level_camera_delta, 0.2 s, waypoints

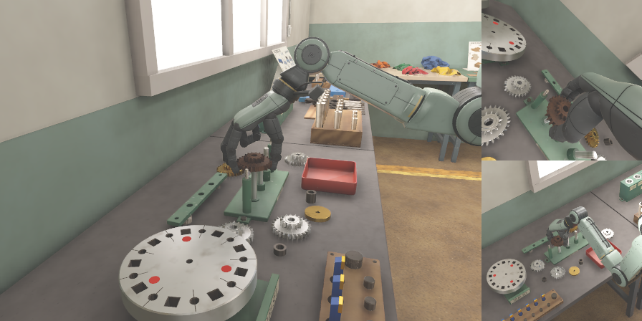R 28 292 718, 1 100 0, -100 1 -5, 63, tips 19 16 149, 30 99 150, 8 97 150, -14 51 67. Base. Camera 395, 0 37 93, 100 1 0

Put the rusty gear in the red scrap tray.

R500474499500500501484t504539491i499477497m499481495r500500500 B500500500
